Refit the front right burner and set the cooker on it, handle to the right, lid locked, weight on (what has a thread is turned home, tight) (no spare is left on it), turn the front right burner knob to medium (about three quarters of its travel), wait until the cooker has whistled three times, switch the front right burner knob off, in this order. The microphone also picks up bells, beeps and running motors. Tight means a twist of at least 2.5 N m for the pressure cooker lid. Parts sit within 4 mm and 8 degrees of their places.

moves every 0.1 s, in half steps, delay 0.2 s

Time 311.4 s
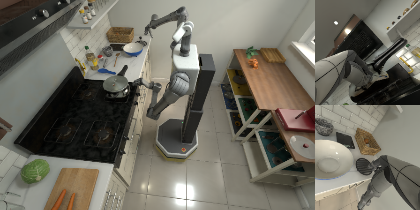C550 R467701693500600500437500578104t509490633i525612635m506613635r489613631e552623623 L433734512404526494526596502000t518456634i525445636m507446635r488445631e482742428

L491498492
L494498493
L495498496
L495498496
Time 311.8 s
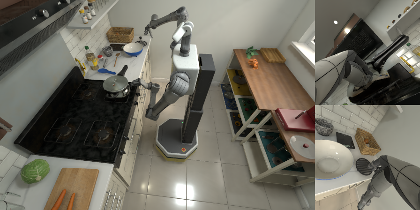C550 R467701693500600500437500578104t509490633i525612635m506613635r489613631e552623623 L430734511404526494526597502000t518456634i525445636m507446635r488445631e481742427

L495498496
L497498497
L497498497i500502499
L497498497
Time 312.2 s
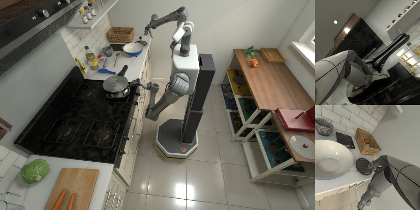C550 R467701693500600500437500578104t509490633i525612635m506613635r489613631e552623623 L429734510404526494526597502000t518456634i525445636m507446635r488445631e481741426

hold
L502498496
L502498496
Li499503499
hold
